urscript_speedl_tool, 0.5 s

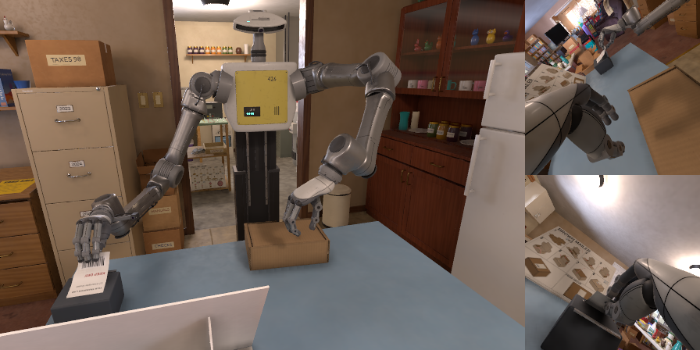R -433 428 667, 17 62 -77, 12 -79 -60, 0, tips 18 46 133, 25 58 134, 6 59 134, -11 56 130. L 103 393 752, -1 100 -1, 94 1 33, 38, tips 14 -23 134, 25 -77 136, 6 -78 136, -12 -78 131. Base. Camera 542, -1 31 95, 100 2 0

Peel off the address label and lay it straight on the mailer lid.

speedl(in_tool([0.001, 0.106, -0.049, -0.05, 0.00, 0.00]), a=5) # right
rq_move(255) # right
set_thumb([0.000, 0.000, 0.000]) # right
set_index([0.000, 0.000, 0.000]) # right
set_middle([0.000, -0.002, 0.000]) # right
set_ring([0.000, 0.000, 0.000]) # right
speedl(in_tool([0.001, 0.000, -0.001, 0.00, 0.00, 0.00]), a=5) # left
rq_move(162) # left
set_thumb([0.000, 0.000, 0.000]) # left
set_index([0.000, 0.000, 0.000]) # left
set_middle([0.000, 0.000, 0.000]) # left
set_ring([0.000, 0.000, 0.000]) # left
set_base([0.000, 0.000, 0.000])
